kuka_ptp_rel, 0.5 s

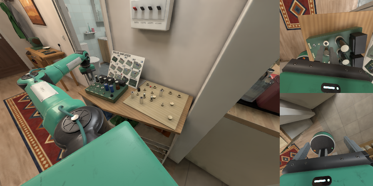R joints 84 38 -61 105 -88 115 -114, 551 -186 250, 0 0 -100, 0 -100 0, 110. L joints 93 110 -90 66 -92 92 -130, 208 908 121, 0 0 -100, 100 7 0, 19. Torso joints 604. Base. Head 52 40. Camera 106 69 565, 47 60 -64, 79 -62 0

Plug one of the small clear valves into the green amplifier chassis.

R: PTP_REL {A1 -0.14, A2 0.04, A3 -0.06, A4 0.07, A5 -0.12, A6 -0.12, A7 -0.02}
L: PTP_REL {A1 2.54, A2 0.32, A3 -5.63, A4 0.34, A5 0.53, A6 -3.31, A7 0.18}
L: GRIP(0.0)
SET_torso({t1 1.5})
